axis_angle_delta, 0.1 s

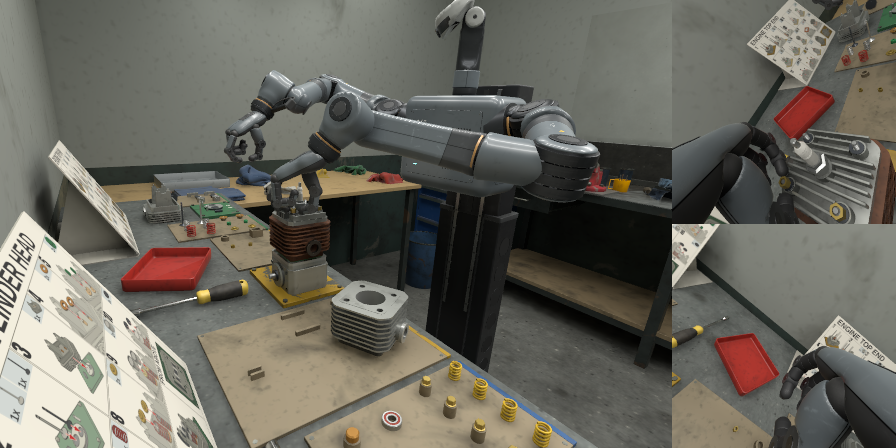R 529 -326 237, 0 0 -100, 100 -10 0, 9, tips 17 28 107, 26 64 109, 6 43 74, -13 40 67. L 581 -14 175, 1 2 -100, -74 67 1, 8, tips 17 -28 108, 25 -62 109, 6 -44 75, -13 -40 67. Base. Camera 976 586 379, -62 -73 -29, -77 64 4

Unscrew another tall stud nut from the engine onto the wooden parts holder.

right position: 0.0 0.0 0.0; thumb: 0.0 -0.1 0.0; index: 0.0 0.0 0.0; middle: 0.0 0.0 0.0; ring: 0.0 0.0 -0.1
left position: 0.2 -0.1 0.1; rotation: -0.01 0.01 -1.00 24.5; gripper: 0.7; thumb: 0.0 -0.1 0.0; index: 0.0 0.1 0.0; middle: 0.0 0.0 0.0; ring: 0.0 0.0 0.0
base: 0.0 0.0 0.0
